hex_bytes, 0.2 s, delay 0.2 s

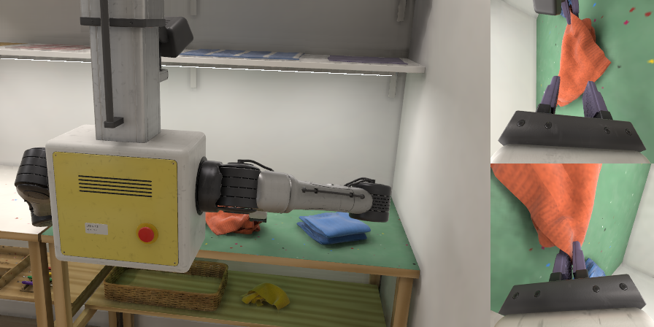R 64 612 1452, 7 76 64, 9 -64 76, 6. L -128 579 1462, 81 47 35, -27 83 -48, 40. Base. Camera 1456, 1 29 96, 100 -3 0

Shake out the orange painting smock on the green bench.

7E47C782C8008008009D18007F07F273573572C89D800800800
